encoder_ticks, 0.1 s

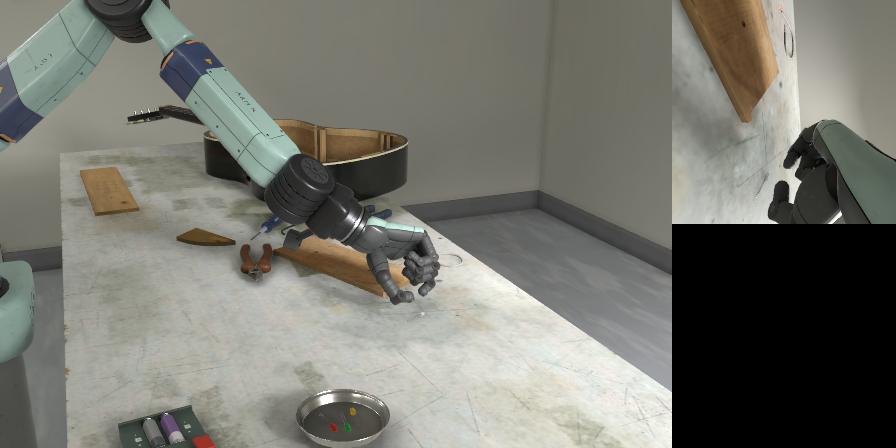R joints -88 52 -35 90 -56 -27 16, 317 643 24, 59 29 -75, -42 91 2, 6, tips 17 32 106, 18 63 107, 6 43 74, -10 40 66, -21 40 59. Camera 1204 205 473, -89 31 -32, 33 94 -1
1042,2643,1649,3070,1408,1740,2235,6,17,32,106,18,63,107,6,43,74,-10,40,66,-21,40,59

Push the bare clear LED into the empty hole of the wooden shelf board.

1113,2665,1648,3043,1302,1518,2138,6,17,32,106,18,62,107,6,44,74,-10,40,66,-22,40,59
